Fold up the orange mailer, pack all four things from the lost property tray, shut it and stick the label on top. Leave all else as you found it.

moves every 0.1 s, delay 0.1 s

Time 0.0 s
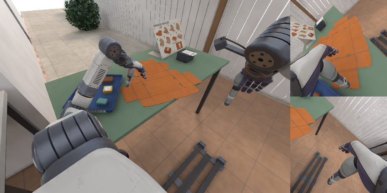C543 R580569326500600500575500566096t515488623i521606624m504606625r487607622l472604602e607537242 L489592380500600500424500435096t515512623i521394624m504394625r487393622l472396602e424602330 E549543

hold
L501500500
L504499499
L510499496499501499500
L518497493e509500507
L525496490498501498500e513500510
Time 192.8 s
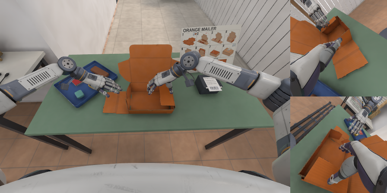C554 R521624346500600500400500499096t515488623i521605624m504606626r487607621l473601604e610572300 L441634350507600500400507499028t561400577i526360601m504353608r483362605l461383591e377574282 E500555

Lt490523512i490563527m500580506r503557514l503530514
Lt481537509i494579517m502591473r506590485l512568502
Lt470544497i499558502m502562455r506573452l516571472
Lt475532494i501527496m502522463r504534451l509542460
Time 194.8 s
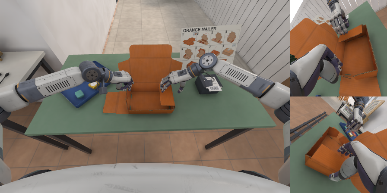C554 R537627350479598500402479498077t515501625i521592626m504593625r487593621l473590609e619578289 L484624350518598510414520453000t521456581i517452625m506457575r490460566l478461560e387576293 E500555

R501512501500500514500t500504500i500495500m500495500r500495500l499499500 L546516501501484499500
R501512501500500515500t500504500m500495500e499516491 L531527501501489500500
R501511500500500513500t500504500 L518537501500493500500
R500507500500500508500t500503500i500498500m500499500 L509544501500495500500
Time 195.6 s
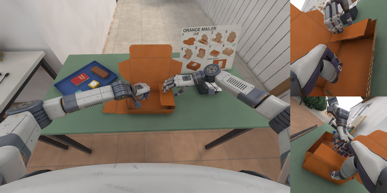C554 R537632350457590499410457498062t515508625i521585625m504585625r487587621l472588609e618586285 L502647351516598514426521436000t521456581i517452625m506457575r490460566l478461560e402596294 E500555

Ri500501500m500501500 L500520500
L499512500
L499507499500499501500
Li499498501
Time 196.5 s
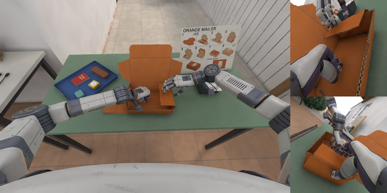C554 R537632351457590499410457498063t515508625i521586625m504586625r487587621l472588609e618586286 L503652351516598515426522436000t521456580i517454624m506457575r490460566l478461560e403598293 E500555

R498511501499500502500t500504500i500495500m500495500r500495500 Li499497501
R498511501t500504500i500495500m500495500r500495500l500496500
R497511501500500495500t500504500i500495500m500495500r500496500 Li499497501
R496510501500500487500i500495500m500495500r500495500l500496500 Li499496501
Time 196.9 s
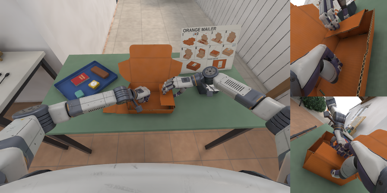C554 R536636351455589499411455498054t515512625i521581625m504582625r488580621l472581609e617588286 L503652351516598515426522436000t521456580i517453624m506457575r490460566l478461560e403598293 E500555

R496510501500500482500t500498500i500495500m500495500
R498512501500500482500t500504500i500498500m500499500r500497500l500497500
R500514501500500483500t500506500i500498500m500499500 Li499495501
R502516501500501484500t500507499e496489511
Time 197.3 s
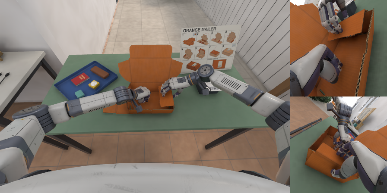C554 R535638351474597500404474498049t515515625i521578625m504580625r488575621l472577609e616583290 L503652351516598515426522436000t521456580i517453624m506457575r490460566l478461560e403599294 E500555

R503517501500501486500e496490510 Li499495502
R504520501499500488500i500497500
R505523501499500489500t500501500 Li499497501
R506525501498500489500t500504500i500493500m499495501r500497500l500497500
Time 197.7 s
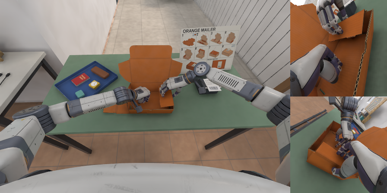C554 R535638352486599501401486498046t515519624i521579625m505581624r488575621l472577609e616580294 L503652352516597515427522436000t521456581i517450625m506457575r490460566l478461560e404599295 E500555

R507526501t500506499m499495500
Rt500507499i500492500
Rt500508499i500491500m499494501 Li500499500
R508526501499501493500t500509499 Li499500500
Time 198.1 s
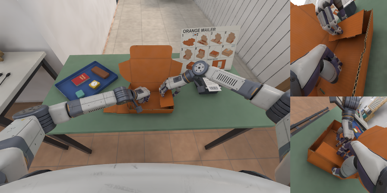C554 R535638352489599501401489498045t515520624i521579625m505580624r488574621l472574609e615580295 L503652352516597515427522436000t521456581i517450625m506457575r490460566l478461560e404599295 E500555

Rt501511498i500490499m499493500 Li500499500
Rt501512498i500489499
Rt501513497i500488499 Li500501500
R507525501498501495500t501514497m500492500 L501498503
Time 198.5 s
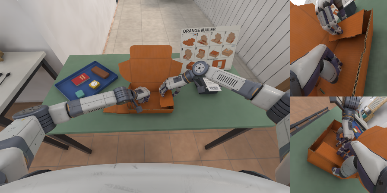C554 R535638352489599502401489498044t515520624i521579624m505581624r488574621l472574609e616579295 L503653352516597515427522436000t521456581i517451625m506457575r490460566l478461560e404599295 E500555

R507522501498501497500t501515497i500487499 L500485502e495488507
R506519501498500500500t501516496 L500471503e493483509
R505515501498500501500t501517496i499486499m499491500r500497500 L500464503498499500500i500501500
R504512501498500503500t501518496i499485498 L497466501495496500500
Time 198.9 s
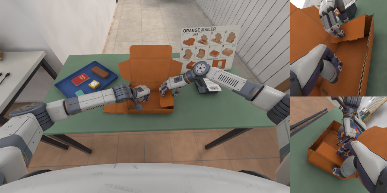C554 R535637351484599501401484498044t516522624i521579625m505581625r488574622l472574609e616581292 L502645351516598515427521436000t521456581i517451625m506457575r490460566l478461560e401594296 E500555

R502509501499501504500t501513498i499487499r500497500 L493471499492492500500
R501505501499501505500t500507499i500490499m500493499r500498499 L489474498489489499500
R499503500499501505500t500501500i500495500m500495500 L487476496487487499500
R498502500499500505500m500497500r500499500 L486477496487486499500
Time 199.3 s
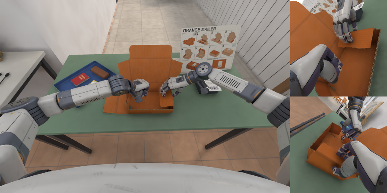C554 R535637351477597500403477498040t516522624i521576625m504578625r488572621l472574609e617583290 L499633349516599506434515426000t521456581i517453624m506457575r490460566l478461560e398590297 E500555

Rm500499500 L486477495487485499500
R499502500i500498500 L485478494487485499500
Rt500501500i500499500 L485478495486485499500
Rt500500501 L485481496487485498500
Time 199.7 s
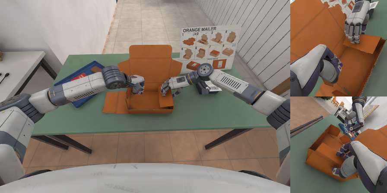C554 R535637351473596500404473498041t515520624i521575626m504577625r488572621l472574609e617583289 L494624346518598492451502413000t521456581i517453624m506457574r490460566l478461560e396586297 E500555

Rt500499500 L486486498490484496500
Ri500500499 L485492498492484495500e489496493
Rt500499500 L485495499493483494500
Rm500501500 L484496500494483493500
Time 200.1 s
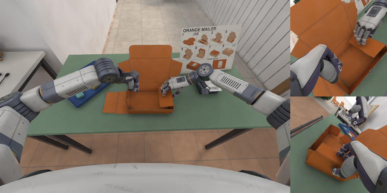C554 R535637351473596500404473498043t515518624i521575625m504577625r488572621l472574609e617583289 L488619345526595484470492405000t521456581i517453624m506457574r490460566l478461560e393584295 E500555

Rm500500501 L485497500494482493500
Ri500500501 L485498500494482493500
L485498500494482493500
L485498500495482494500
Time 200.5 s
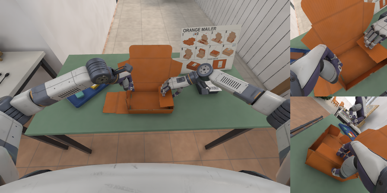C554 R535637351473596500404473498044t515517624i521575625m504577626r488572621l472574609e617583289 L483618344539591484492486401000t521456581i517453624m506457574r490460566l478461560e388585290 E500555

L485498500495482494500
Rt500499500 L488498500496486495500
L493499500497493497500
L498500500499498499500
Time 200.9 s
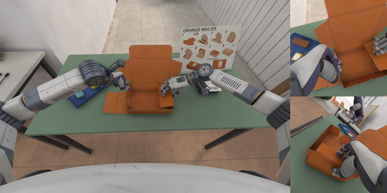C554 R535637351473596500404473498045t515517624i521575626m504577626r488572621l472574609e617583289 L478616345548587488512480403000t521456581i517453624m506457574r490460566l478461560e386586286 E500555

hold
Ri500501500
Li500498501
Lt499499507i498486503m500499504r500500501
Lt496512531i498458503m499488524r499498515l500501506
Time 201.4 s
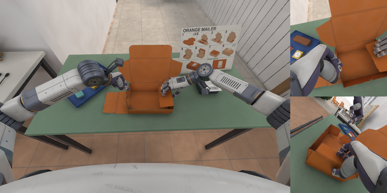C554 R535637351473596500404473498045t515516624i521576626m504577626r488572621l472574609e617583289 L478616344549586488512479403000t521456581i517451625m506456575r490460566l478461560e386586286 E500555

Lt496540541i501432491m498454540r497475542l499494528
Lt496569523i504438482m498423528r496438545l495460544
Lt497565498i505460480m499428506r498414518l493418519
Lt498541485i504486489l494426495
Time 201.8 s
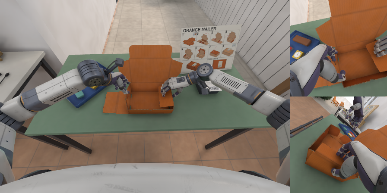C554 R535637351473596500404473498045t515516624i521576626m504577626r488572621l472574609e617583289 L478616344549586488512480403096t516509622i518380615m504395617r486417616l477438602e386586286 E500555

Lt498516489i502495495
Lt500505495r501492495
L500501501t501498501i500503503m500504503r501502502
L499507503499500500500t501494504i500502502m500502501
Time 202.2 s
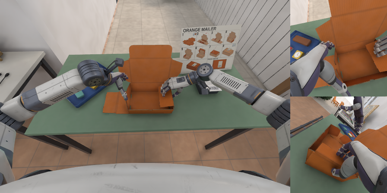C554 R535637351473596500404473498045t515516624i521576626m504577626r488572621l472574609e617583289 L478616344549586488512480403096t515535608i521371608m504370609r487370606l471379588e386586286 E500555

L499514506498500500500t500497503i500504504m500504504r500505504l501503504
L498519507497500499500t500496503i500505504m500505504r500505504
L498519507497500499500i500506504
L498513504m500504503
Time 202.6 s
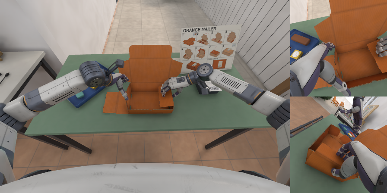C554 R535637351473596500404473498045t515516624i521576626m504577626r488572621l472574609e617583289 L478620346549586486512477403096t515531612i521376612m504375613r488376610l471381591e386587286 E500555

Lt500498501
Lt500496502i500503502m500502501
Lt500501500i500500501m501500500
Lt500499500i500501500m500501500
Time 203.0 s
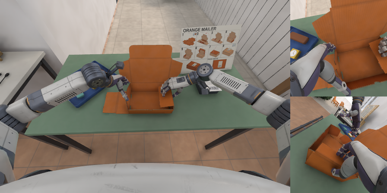C554 R535637351473596500404473498045t515516624i521576626m504577626r488572621l472574609e617583289 L477624347550585484512476404096t516526614i521381615m504379616r488378612l471382591e387588286 E500555

Lt500492505i500505502m500504502
Lt499500500i501500500m500500501
L500505501i500497499m500498499
L500512501t500504497
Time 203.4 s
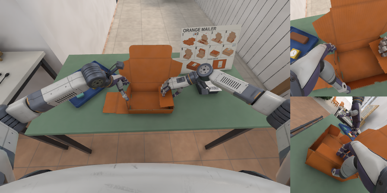C554 R535637351473596500404473498045t515516624i521576626m504577626r488572621l472574609e617583289 L477624347550586485512476404096t515524616i521382616m504380617r488378612l471382591e387588285 E500555

L501518500m500499499e501504498
L503519500500500501500
L507515500
L513510500
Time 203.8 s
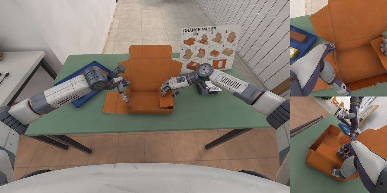C554 R535637351473596500404473498045t515516624i521576626m504577626r488572621l472574609e617583289 L478630347549586484512476404096t514527614i521379615m504379616r488378612l471382591e388590285 E500555

L516506499
L516505499
L511507499
L506510499
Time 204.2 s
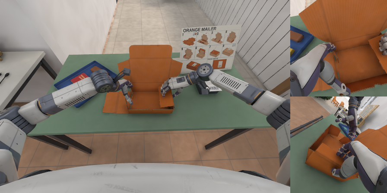C554 R535637351473596500404473498046t515516624i521576626m504577626r488572621l472574609e616583289 L484632347549586485512476404096t514527614i521379615m503378615r488378612l471382591e392593287 E500555

L502510499m501500501
hold
Li498502501m502500501
Li497502501
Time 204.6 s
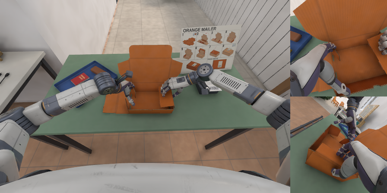C554 R535637351473596500404473498046t515516624i521576626m504577626r488572621l472574609e617583289 L484634347549586486512477403096t514527614i524378614m503379616r488378612l471382591e392594287 E500555

L500503499i496503501
R500501500500500501500 Lm503500500
R501499500500500507500r500502500l500501500 Li495503502
R502497500499500512500i500501500m500501500r500505500l500504500
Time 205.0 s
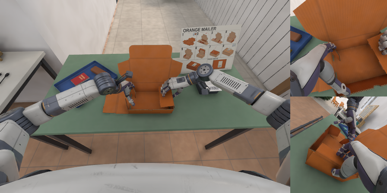C554 R535637351471596500404471498046t515515624i521576626m504577626r488572621l472574609e617584288 L484634347549586486512477403096t514527614i523378614m503379616r488378612l471382591e392594287 E500555

R502498500500500510500i500502500r500506500l500506500 L501504496i494503502
R500499501500500505500m500500499 L500506494i494504501m504499500
L500508492
Rr500501500 L499508492i494504501
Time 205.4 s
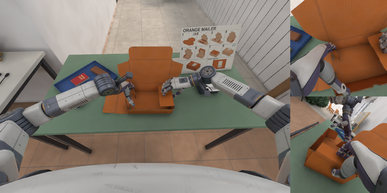C554 R535636351462592500408462499048t515514625i521578626m504578625r488578621l472580609e617587287 L484635346549586486512478403096t514527614i523380615m503379616r488378612l471382591e392595286 E500555

L500509492m505499500
Rt500502500 L500509493i493502501
L500510494
Rt500503500 L499510496m505500500
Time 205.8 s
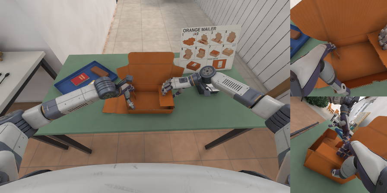C554 R535636351462592500408462499049t515514625i521578626m504578625r488578621l472580609e617587287 L484637343549586487512478403096t514527614i523379615m503378615r488378612l471382591e391596285 E500555

hold
L500508498i492503501m506501501
Rt500504499 Lm506501501
Li492504501
Li491504501
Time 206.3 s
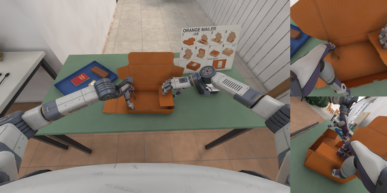C554 R535636351462592500408462499048t515515624i521578626m504578625r488578621l472580609e617587287 L484637343548587488512479403096t514527614i523379615m503378615r488378612l471382591e391596284 E500555

Rt500504500 L499508497499501499500t501503498i491501499m507499499r500498499l500498498
Rm500500501 L499511495503502499500
L499515494508503499500t501502499i490501499
Rt500504500 L499517495512502500500m507499500
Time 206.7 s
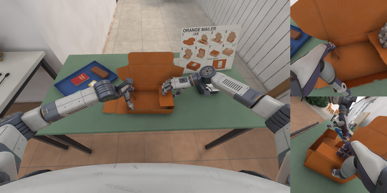C554 R535636351462592500408462499048t515515624i521578626m504578625r488578621l472580609e617587287 L484638342548587492511484402096t515530612i523377613m503377614r488376611l471380590e390597281 E500555

L501518497513498500500
L504517498511494499500i489504501m508499501e505518485
L507515500508490499500e513521489
Rt500505500 L511515502505486500500t496499500i490505501m510499500e522525493
